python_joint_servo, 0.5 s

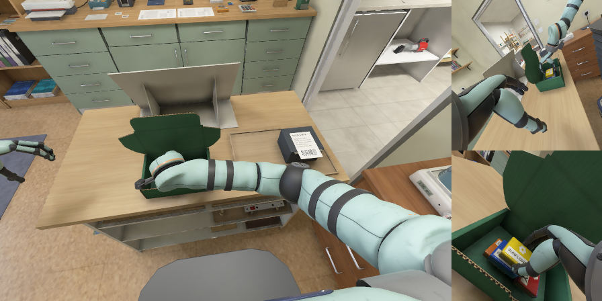R joints 53 6 -66 90 41 -105 116, 437 113 919, 8 11 -99, 100 1 8, 40, tips 13 12 105, 18 64 105, 4 65 105. L joints 15 69 1 81 151 -102 -26, 409 426 1044, -8 -35 -93, -53 81 -26, 70, tips 13 2 104, 18 -81 105, 4 -81 105. Torso joints 329. Base. Head -8 50. Camera 93 -7 1451, 60 -9 -80, -14 -99 1
right.servo_j([0.931, 0.097, -1.148, 1.568, 0.714, -1.839, 2.030])
right.gripper.move(0.040)
right.move_thumb(0.013, 0.012, 0.105)
right.move_index(0.018, 0.064, 0.105)
right.move_middle(0.004, 0.065, 0.105)
left.servo_j([0.255, 1.206, 0.016, 1.407, 2.640, -1.778, -0.447])
left.gripper.move(0.070)
left.move_thumb(0.013, 0.002, 0.104)
left.move_index(0.018, -0.081, 0.105)
left.move_middle(0.004, -0.081, 0.105)
torso.move(0.329)
base.move(0.000, 0.000, 0.000)
head.move(-0.138, 0.871)

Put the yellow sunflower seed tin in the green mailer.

right.servo_j([0.928, 0.101, -1.146, 1.576, 0.715, -1.844, 2.030])
right.gripper.move(0.025)
right.move_thumb(0.015, 0.032, 0.101)
right.move_index(0.018, 0.050, 0.103)
right.move_middle(0.004, 0.060, 0.104)
left.move_index(0.018, -0.080, 0.105)
left.move_middle(0.004, -0.080, 0.105)
head.move(-0.137, 0.870)
